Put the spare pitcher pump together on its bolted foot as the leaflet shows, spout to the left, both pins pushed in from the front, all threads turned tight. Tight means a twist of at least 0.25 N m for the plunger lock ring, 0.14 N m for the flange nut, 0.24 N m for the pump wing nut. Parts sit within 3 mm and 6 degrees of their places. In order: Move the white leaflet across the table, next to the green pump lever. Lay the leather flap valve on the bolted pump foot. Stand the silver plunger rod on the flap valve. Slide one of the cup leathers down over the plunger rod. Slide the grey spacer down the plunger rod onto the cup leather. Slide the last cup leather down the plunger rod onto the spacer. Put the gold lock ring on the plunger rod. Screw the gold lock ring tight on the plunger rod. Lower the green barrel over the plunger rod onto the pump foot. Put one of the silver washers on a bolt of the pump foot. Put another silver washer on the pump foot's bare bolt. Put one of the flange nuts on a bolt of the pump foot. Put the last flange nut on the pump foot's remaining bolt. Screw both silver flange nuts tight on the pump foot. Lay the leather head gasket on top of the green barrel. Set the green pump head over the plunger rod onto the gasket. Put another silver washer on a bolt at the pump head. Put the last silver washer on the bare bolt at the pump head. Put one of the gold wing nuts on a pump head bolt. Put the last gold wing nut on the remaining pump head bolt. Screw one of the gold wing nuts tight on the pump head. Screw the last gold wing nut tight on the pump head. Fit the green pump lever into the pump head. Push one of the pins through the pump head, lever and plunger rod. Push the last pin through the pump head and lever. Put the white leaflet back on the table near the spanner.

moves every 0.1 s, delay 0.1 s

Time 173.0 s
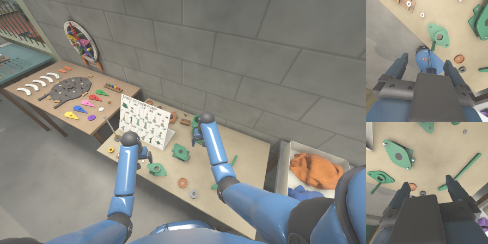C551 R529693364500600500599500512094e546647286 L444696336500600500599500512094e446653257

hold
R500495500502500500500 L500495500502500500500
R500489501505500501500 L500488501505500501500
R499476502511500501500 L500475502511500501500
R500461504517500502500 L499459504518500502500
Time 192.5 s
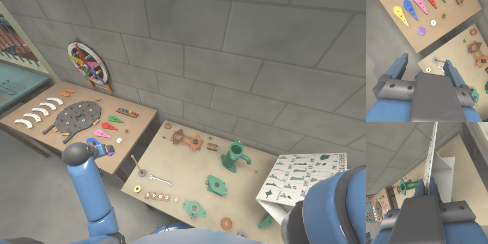C551 R667661303495573568571550451016e595645254 L405660331480587546591500541094e443655245

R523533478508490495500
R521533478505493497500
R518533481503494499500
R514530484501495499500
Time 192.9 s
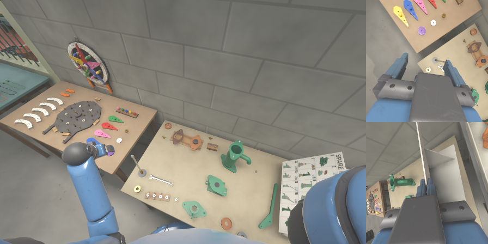C551 R678676293490569572578550462007e604640250 L405660331480587546591500541094e443655245

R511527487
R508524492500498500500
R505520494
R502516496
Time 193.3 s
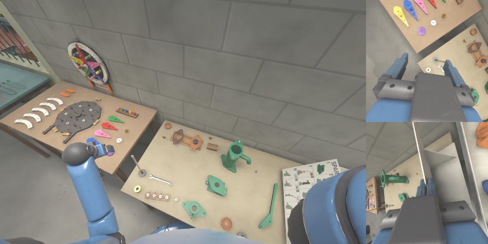C551 R684691287486568572580550468007e615632247 L405660331480587546591500541094e443655245

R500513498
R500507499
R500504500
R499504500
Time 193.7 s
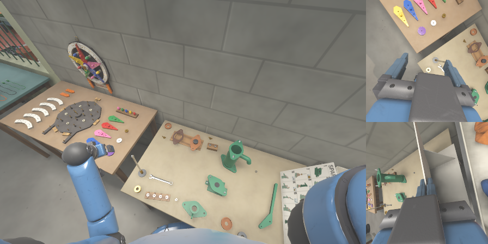C551 R685695286486568572580550467007e617630247 L405660331480587546591500541094e443655245

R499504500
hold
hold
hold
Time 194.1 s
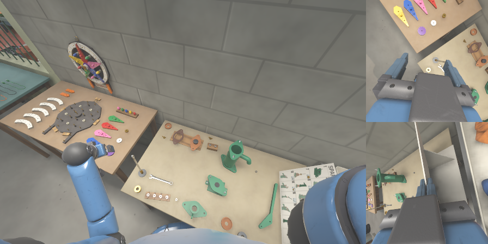C551 R685696286486568572580551468007e618629247 L405660331480587546591500541094e443655245

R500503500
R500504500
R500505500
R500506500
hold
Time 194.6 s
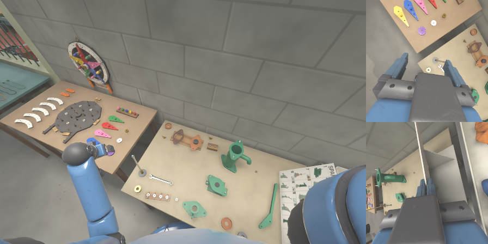C551 R685696286486568572580551468007e619629247 L405660331480587546591500541094e444655245

hold
R500507501499500500533
hold
hold
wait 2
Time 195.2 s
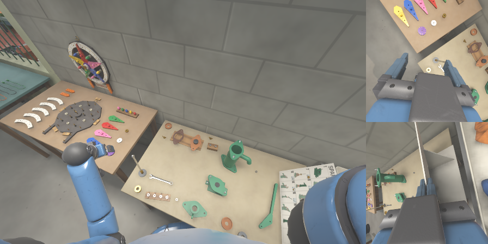C551 R685697286486568572580550467012e619629247 L405660331480587546591500541094e444655245

hold
hold
hold
hold
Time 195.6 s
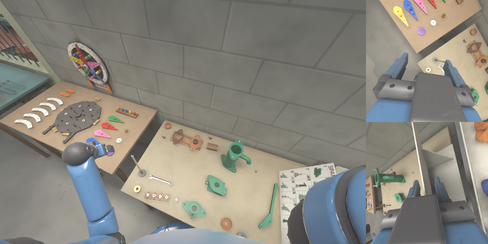C551 R684698287486568572580550467040e618629247 L405660331480587546591500541094e443655245

hold
hold
hold
hold
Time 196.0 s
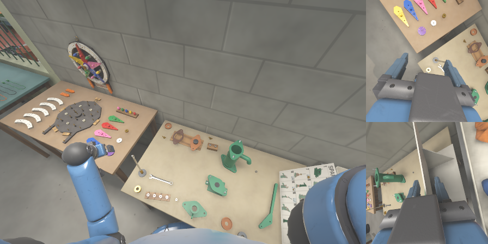C551 R685698287486569572580550467040e618629247 L405660331480587546591500541094e443655245

R501494494 L507498501501504500500
R502488488 L516496502502509499500
R502484483 L530493504504517498500
R503482481 L544490506506524498500
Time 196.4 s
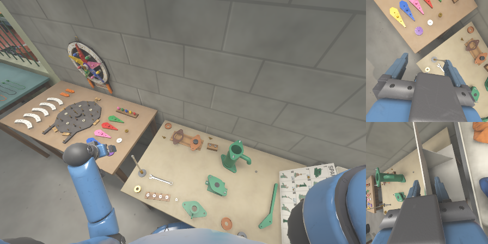C551 R685696284486569571580550467040e618629245 L408659332483586548594499534094e444655244

R504481480 L551487505508528498500
R504481484 L554487505508530497500
R500482500500499499500 L555487505508530497500
R494482521499498498500 L555487504508530497500
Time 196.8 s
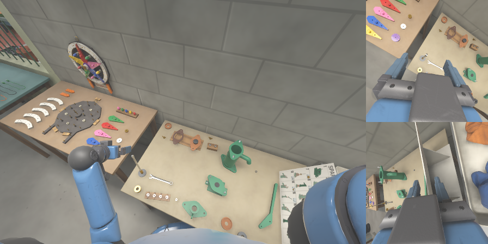C551 R687686276487569571580550467040e616631243 L433653335512579560599494488094e445656240

R486485540498498498500 L555487504508530497500
R480488550497499498500 L554486504508530497500
R474492553497500497500 L552486502508530497500
R471495552497500497500 L549487501507528497500
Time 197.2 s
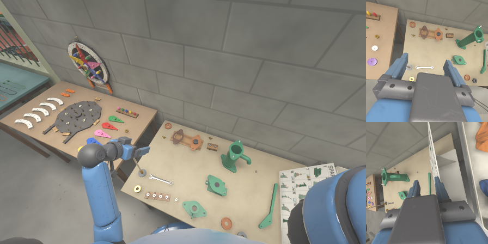C551 R680680294488572568583546467040e605640252 L457647336542571556583495445094e445655242

R468497550497500497500 L542488500506523498500
R465498547497500496500 L533490499506519498500
R463498545498500495500 L522493499504513498500
R460498544498499495500 L512496500502507499500
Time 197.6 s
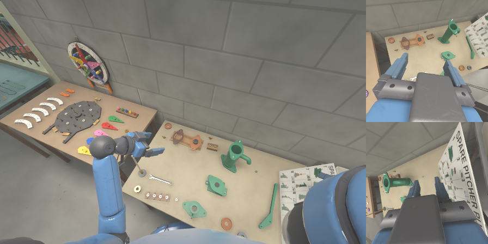C551 R665679316492576564585538464040e590647259 L474643336560565546561499421094e445655248

R458498542498499496500 L505498500501504499500
R457497540498500496500
R456497539498500495500
R456498538498500496500
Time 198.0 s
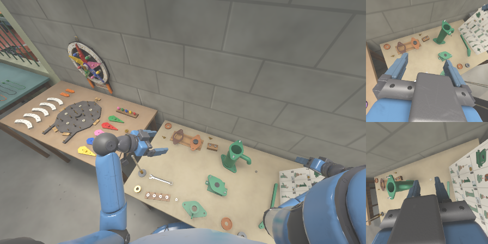C551 R648678332497579562587532463040e580651262 L476642336563564543557500418094e445655249

R456498538498500496500
R455497537498499496500
R454498537498499496500
R454499537498500496500
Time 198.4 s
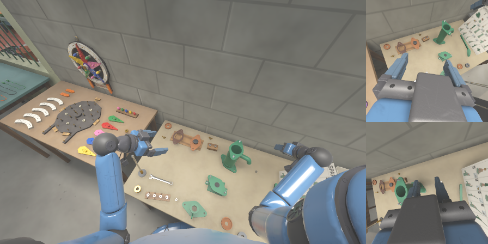C551 R626677351503581558590523463040e568653264 L476642336563564543557500418094e445655249

R454498536499500496500
R453498535499500496500
R452499534499499496500
R452500534499499496500
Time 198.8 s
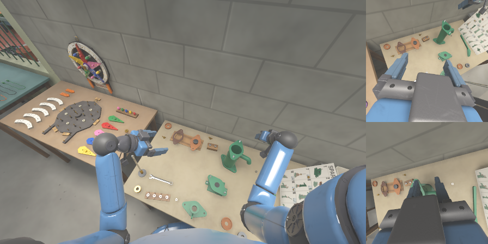C551 R605676367509582556591516462040e563653268 L476642336563564543557500418094e445655249

R452500533499500497500
R451499533499500497500
R450500531499499497500
R449499529500499497500
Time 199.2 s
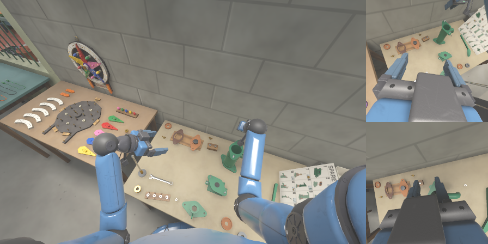C551 R582677382514583554592510462040e558651277 L476642336563564543557500418094e445655249

R448498527501500497500
R447497525501500497500
R445497523500499497500
R445496521500499497500
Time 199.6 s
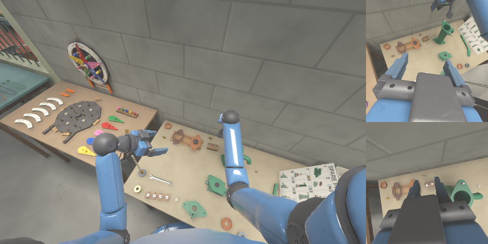C551 R559676394518582555592505462040e551648286 L476642336563564543557500418094e445655249

R446495517501499497500
R450494514502499497500
R460494509
R469495506501500499500
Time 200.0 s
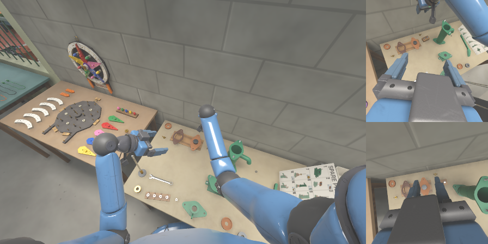C551 R536674401521580556593501463040e542643293 L476642336563564543557500418094e446655249

R477496504501500499500
R482497503501499499500
R489498502
hold
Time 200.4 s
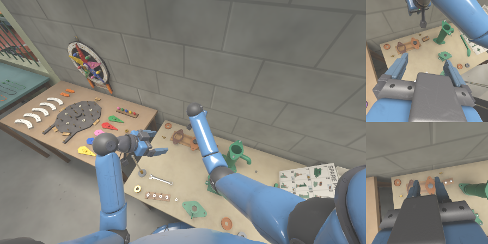C551 R526673403522579557593500463040e538641295 L476642336563564543557500418094e445655249

hold
hold
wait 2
R501500499
hold
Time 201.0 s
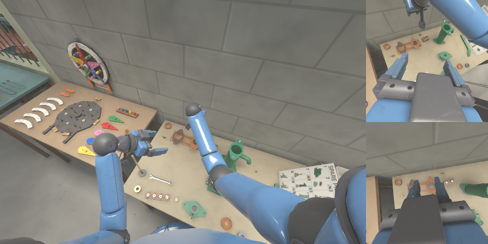C551 R526672403522579557593500464040e538641295 L476642336563564543557500418094e445655249

hold
R500499500
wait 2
R500502500 L500502499
R500507500e500507500 L500507499e500507500
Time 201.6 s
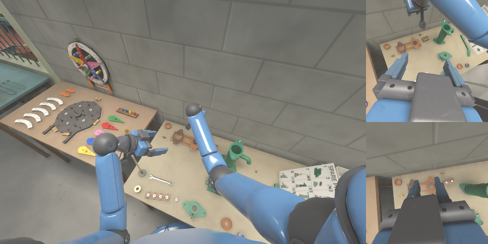C551 R526672403522579557593500464040e538641295 L476642336563564543557500418094e445655249

R500512500e500513500 L500512500e500513501
R500515500e500517500 L500515500e500517502
R500518500e500519500 L501519500e500519500
R500523500e500521499 L501523500e500521498
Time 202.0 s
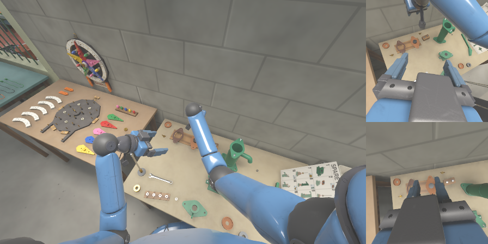C551 R526673403522579557593500464040e538641295 L476642336563564543557500418094e446655248

R500526500e500521499 L500525500e500521497
R500523499e500520500 L500522500e500520498
R500519499e500519500 L500519500e500519500
R500519500e500519500 L500519500e500519500
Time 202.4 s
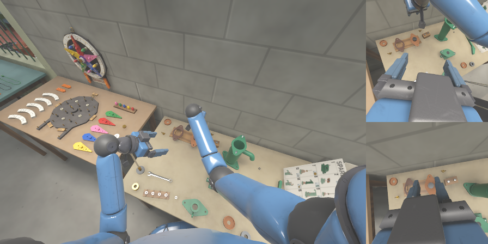C551 R526674403522579557593500464040e538642295 L477644336563564543557500418094e446655247

R500518500e500519500 L500519500e500520500
R500519500e500520500 L500519500e500520500
R500519500e500520500 L500518500e500520501
R500519500e500520500 L500519500e500520500
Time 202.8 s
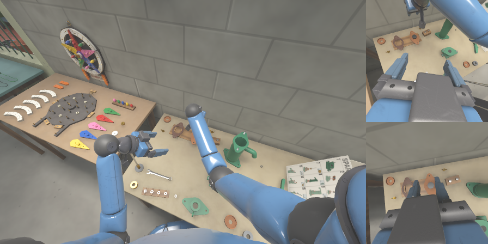C551 R526674403522579557593500464040e538640295 L477644336563564543557500418094e446654247

R500519500e500520500 L500519499e500520500
R500520499e500520500 L500520499e500520499
R500519499e500520500 L500519500e500520500
R500519500e500520500 L500520500e500520500
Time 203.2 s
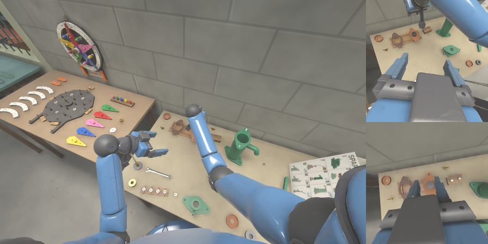C551 R526674403522579557593500464040e538642295 L477644336563564543557500418094e446655247

R500520500e500520500 L500520500e500520500
R500520500e500520500 L500520500e500520500
R500520500e500520500 L500520500e500520500
R500519500e500520500 L500519500e500520501
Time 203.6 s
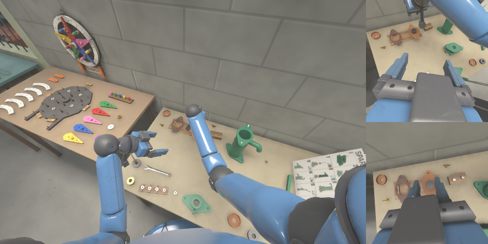C551 R526674403522579557593500464040e538642295 L477644336563564543557500418094e446655247

R500518500e500520500 L500519500e500520501
R500520500e500520500 L500520499e500520500
R500520500e500520500 L500520499e500520500
R500520499e500520500 L500519500e500520500
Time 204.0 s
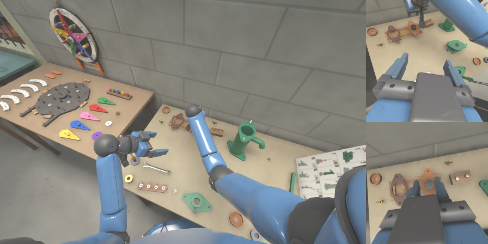C551 R526674403522579557593500464040e538640295 L476644336563564543557500418094e446654247

R500517499e500520500 L500517500e500519502
R500514500e500519501 L500514500e500519504
R500509500e499515501 L500510500e500515504
R500504500e500507501 Le500507502
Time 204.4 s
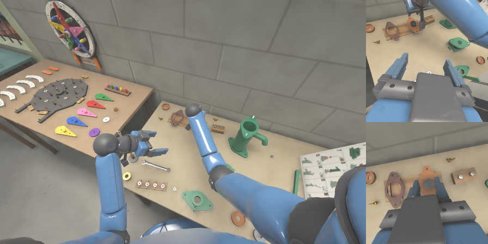C551 R526672403522579557593500464040e538641295 L476642336563564543557500418094e445655249

R500501500 L500501499
hold
hold
hold
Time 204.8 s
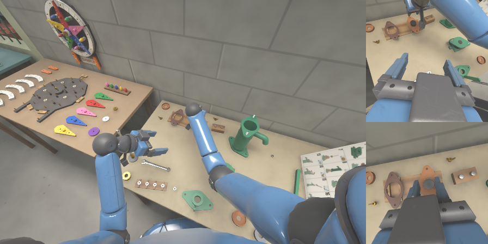C551 R526672403522579557593500464040e538641295 L476642336563564543557500418094e445655249

R500501500500500500516
R499504498
R499509496500501499500
R499514498
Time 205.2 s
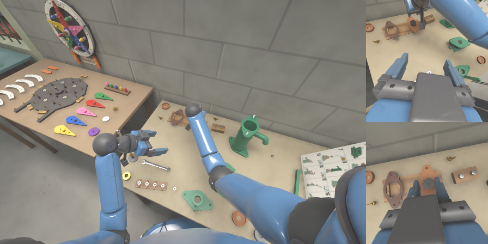C551 R526674402523579557593500463040e538642294 L476642336563564543557500418094e445655248

R500516501
R501513502
R501508502
R501503501
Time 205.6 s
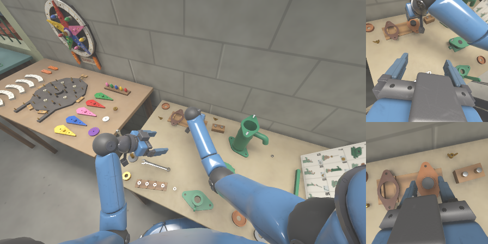C551 R526680403523579557593499463056e538642294 L476642336563564543557500418094e445655248

hold
R500500500
hold
hold
R500506502
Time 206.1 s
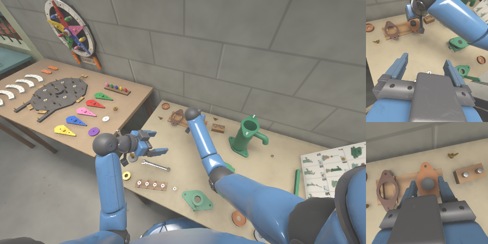C551 R526680403523579557593500463056e538642294 L476642336563564543557500418094e445655249

R501512504
R502516505
R502517506
R502514505
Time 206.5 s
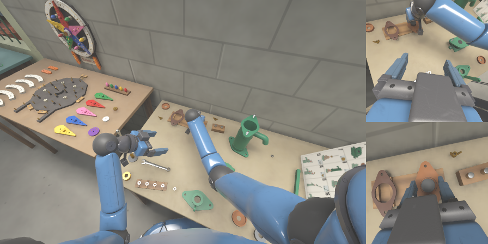C551 R526687405523579557593499463056e538641296 L476642336563564543557500418094e445655248

R501509503
R500504501
hold
hold
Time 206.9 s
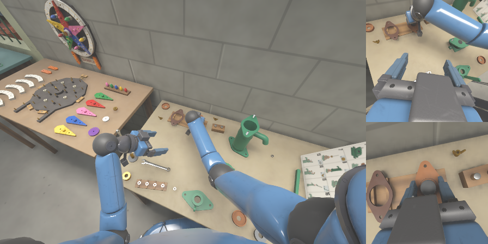C551 R527690406523579557593500463056e538640297 L476642336563564543557500418094e445655248

R501500500500500501495
hold
hold
hold
R499499499
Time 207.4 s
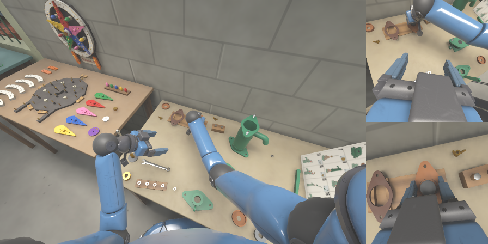C551 R527690406523579557593500463056e538640297 L476642336563564543557500418094e445655248

R499499499500500500495
R500500500
R500500500500500500495
hold
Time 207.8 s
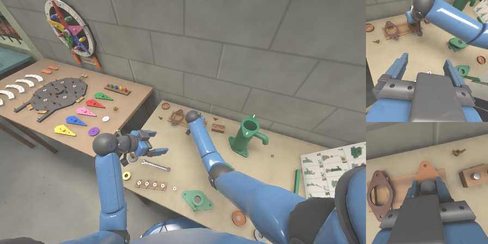C551 R527690406523579557593500463041e538640297 L476642336563564543557500418094e445655248

R500500500500500500495
hold
hold
hold
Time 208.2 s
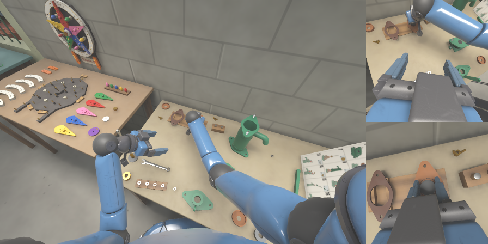C551 R527690406523579557593500463039e538640297 L476642336563564543557500418094e445655249

R500500500500499500495
hold
hold
R500496500
R500492500
